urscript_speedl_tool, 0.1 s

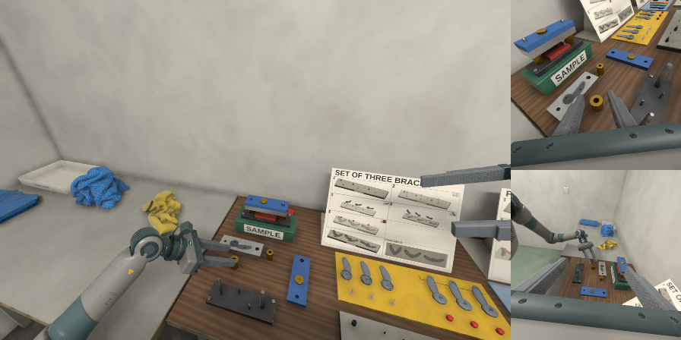R 338 228 287, -88 35 31, 32 -2 95, 128. L -88 573 438, 74 59 32, 40 0 -91, 50. Base. Camera 639, 0 49 87, 100 0 0

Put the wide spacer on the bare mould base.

speedl(in_tool([0.000, 0.000, 0.000, 0.00, 0.00, 0.00]), a=5) # right
rq_move(0) # right
speedl(in_tool([-0.013, -0.003, 0.031, 0.00, 0.00, 0.00]), a=5) # left
rq_move(155) # left
set_base([0.000, 0.000, 0.00])
